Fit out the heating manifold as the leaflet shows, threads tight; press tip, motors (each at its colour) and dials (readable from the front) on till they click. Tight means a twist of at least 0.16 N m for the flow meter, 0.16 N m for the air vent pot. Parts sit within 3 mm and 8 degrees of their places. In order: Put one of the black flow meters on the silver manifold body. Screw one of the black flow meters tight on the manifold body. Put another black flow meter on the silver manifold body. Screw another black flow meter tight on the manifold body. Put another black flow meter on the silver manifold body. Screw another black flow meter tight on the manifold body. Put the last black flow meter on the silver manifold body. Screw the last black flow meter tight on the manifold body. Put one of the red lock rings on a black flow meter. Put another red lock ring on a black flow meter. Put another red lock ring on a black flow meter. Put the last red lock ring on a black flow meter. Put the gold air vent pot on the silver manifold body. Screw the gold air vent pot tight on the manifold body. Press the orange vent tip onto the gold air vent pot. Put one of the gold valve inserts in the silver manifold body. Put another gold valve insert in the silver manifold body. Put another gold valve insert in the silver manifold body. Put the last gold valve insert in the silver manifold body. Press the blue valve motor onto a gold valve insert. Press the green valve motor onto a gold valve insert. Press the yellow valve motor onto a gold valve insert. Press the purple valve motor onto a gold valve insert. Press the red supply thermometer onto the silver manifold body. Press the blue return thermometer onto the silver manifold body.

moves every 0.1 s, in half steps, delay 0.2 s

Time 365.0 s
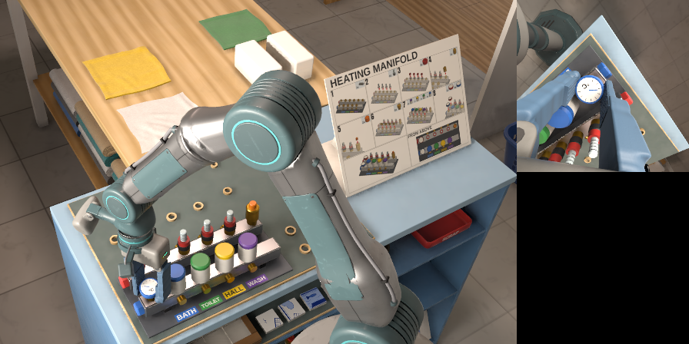C545 R453774440501600493408503540037e511640416

R504494498501500502500
R504490498
R504488498
R503490501
hold
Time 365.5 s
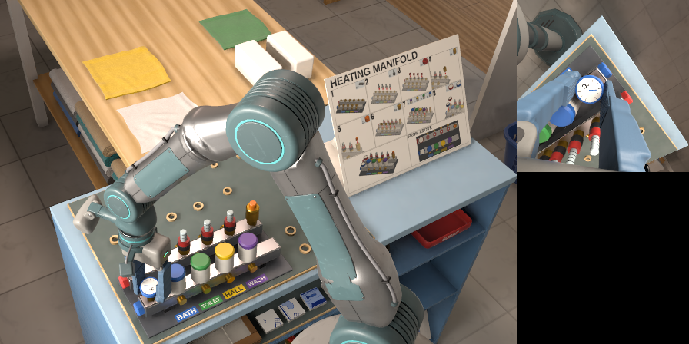C545 R454773440500600494408502540037e513639415

R502496499
hold
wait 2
R504490498
R504482500
R505474502498502501500
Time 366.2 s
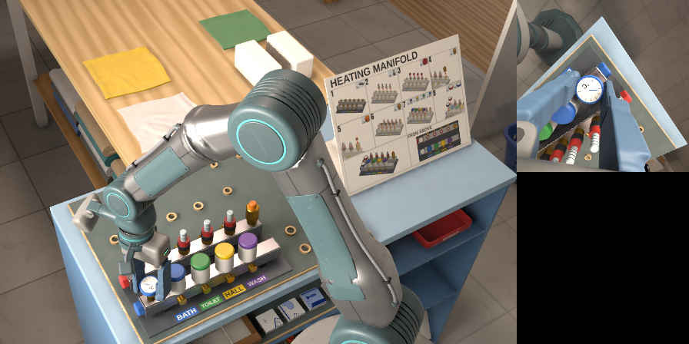C545 R454772440500600493408502540037e513639415

R508470503494506501500
R511468506489512500500
R515468509487518499500
R517474512482520500500
R518480513482522500500
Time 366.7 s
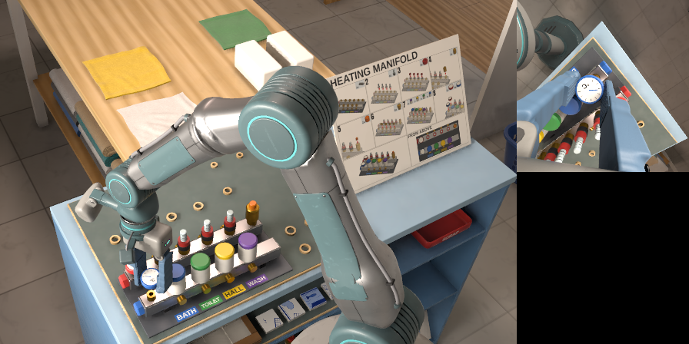C545 R455765441499599488411505545037e518637416

R516486512482520501500
R514490508485516502500
R512496507489512502500
R510498503494508502500
R507498502496504501500
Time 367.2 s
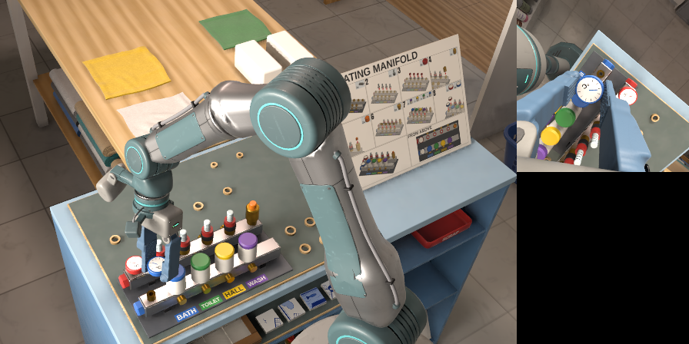C545 R459762444495596473420512559037e521637420

hold
hold
R502498499
hold
hold
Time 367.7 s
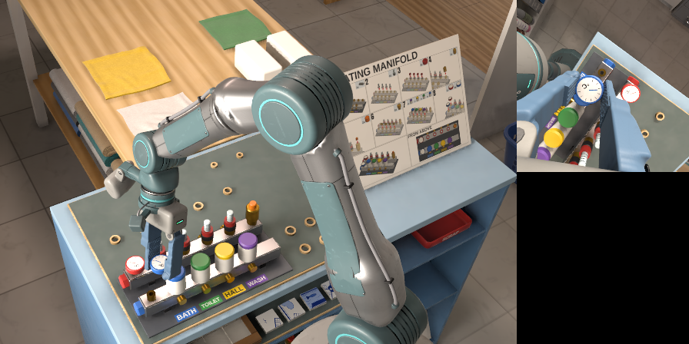C545 R459762445493595471422513561037e521637421

R497498492
R490502487
R485506484
R482512483500502500500
R485518484
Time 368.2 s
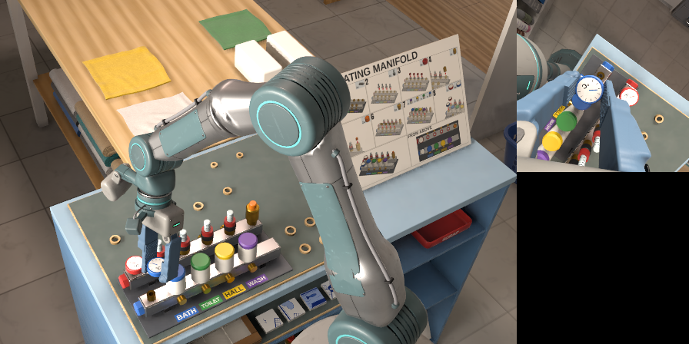C545 R457763442494595471422513561037e519638421

R490524487
R497528492
R500530497
R503526500
R503520500
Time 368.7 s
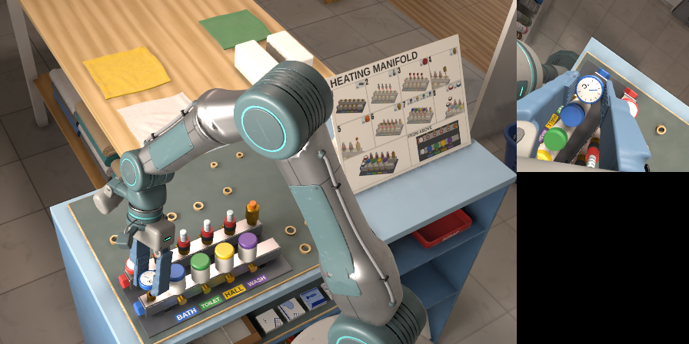C545 R454770440494595471422514562037e514641422

R503514500
R502508499
R503504498
hold
R503498500
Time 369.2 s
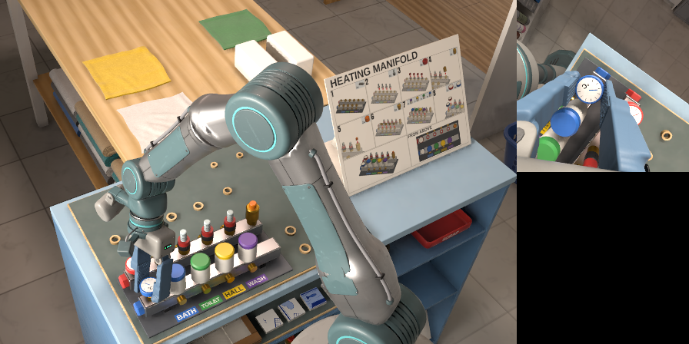C545 R454774440493595471422513562037e512642424

hold
hold
hold
R503500498
R503502498
R503504500
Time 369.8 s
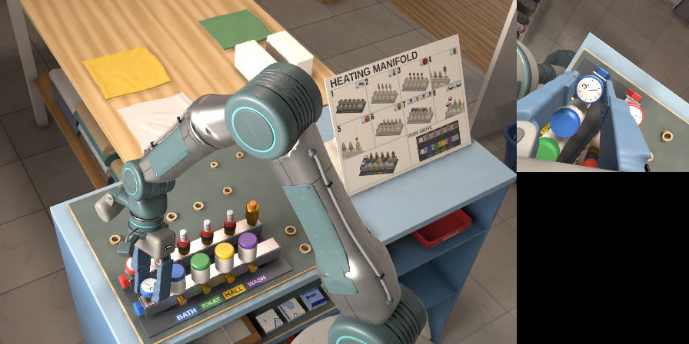C545 R454775440493595471422513562037e512642424

R503504500
R503504500
R503504500
R503496500
hold
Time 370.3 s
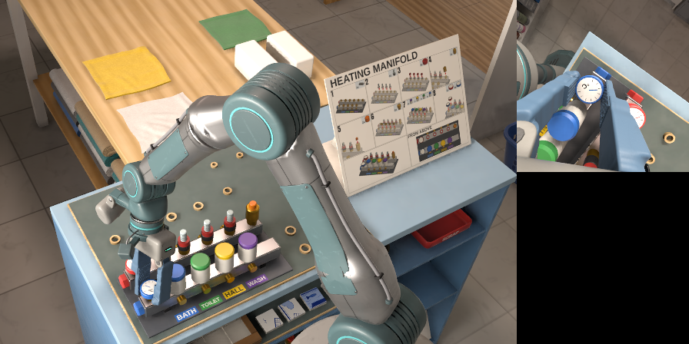C545 R454776440494595471422514562037e511643424

hold
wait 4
R503498500
R502500499502498499500
R502502499
R502504499500500500514
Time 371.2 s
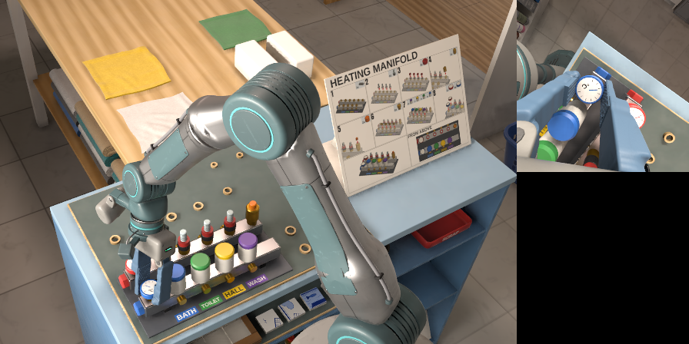C545 R454776440494596471422514561037e511643424

R503504500500500503509
hold
R503496498500500500500
R503496498
hold
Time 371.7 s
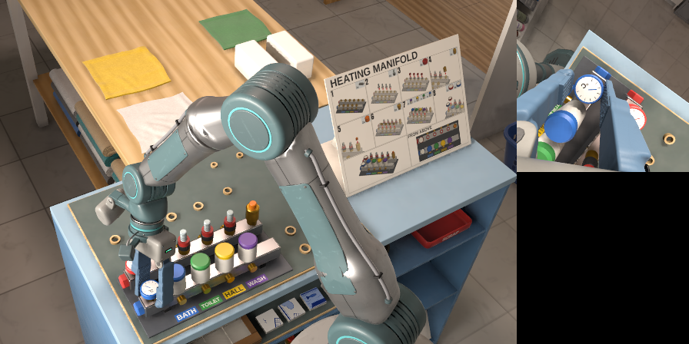C545 R454777440494595471422513561047e510643424

hold
R501498502500500500503
R498498504503500500500
R496496505509500498500
R498494504515502496500
R502492503522502496500
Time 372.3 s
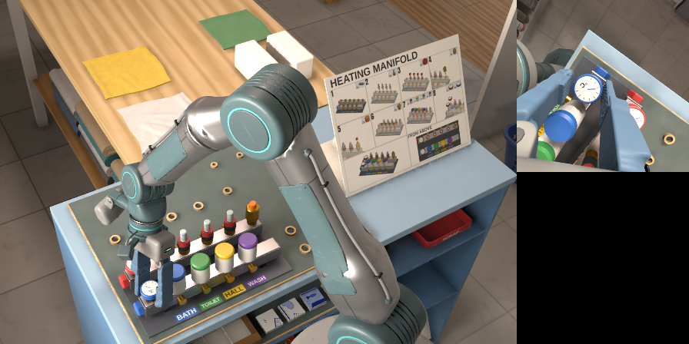C545 R454777440494596472422513561048e510644425

R505490504526502495500
R504488502526502495500
R501490502523500494500
R501492502517500496500
R501494502512500498500
